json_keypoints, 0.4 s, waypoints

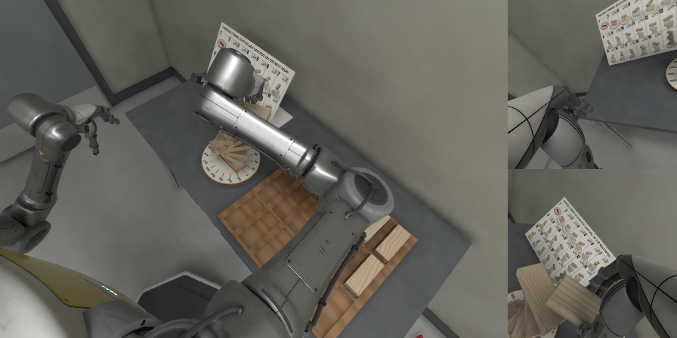R 657 -65 1048, 0 0 -100, 100 0 0, 45, tips 14 20 134, 25 81 136, 7 81 135, -11 47 60. L 476 336 949, -1 0 -100, -97 -26 1, 104, tips 9 10 133, 25 -112 135, 6 -113 135, -11 -113 131. Base. Camera 175 -276 1587, 48 19 -86, 37 -93 1
{"right": {"points": [657.9, -65.0, 1167.5, 624.9, -64.9, 1047.6, 689.9, -65.2, 1047.4], "thumb": [13.5, 19.7, 134.0], "index": [25.3, 80.8, 135.6], "middle": [6.9, 81.0, 135.1], "ring": [-10.7, 47.0, 60.4]}, "left": {"points": [476.9, 336.5, 1068.8, 416.2, 320.2, 949.2, 535.7, 352.4, 948.3], "thumb": [8.8, 9.9, 133.1], "index": [24.9, -112.5, 134.8], "middle": [6.5, -112.6, 135.3], "ring": [-11.4, -113.3, 131.3]}, "base": [0.0, 0.0, 0.000]}

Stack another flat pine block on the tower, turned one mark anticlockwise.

{"right": {"points": [669.4, 7.2, 1153.2, 644.4, 11.1, 1033.2, 693.9, 3.8, 1033.1], "thumb": [13.5, 36.8, 131.0], "index": [24.6, 71.1, 133.8], "middle": [6.5, 72.2, 132.9], "ring": [-10.7, 46.3, 60.7]}, "left": {"points": [476.7, 337.7, 1068.4, 416.1, 321.3, 948.9, 535.6, 353.4, 947.9]}, "base": [-0.1, 0.0, 0.000]}
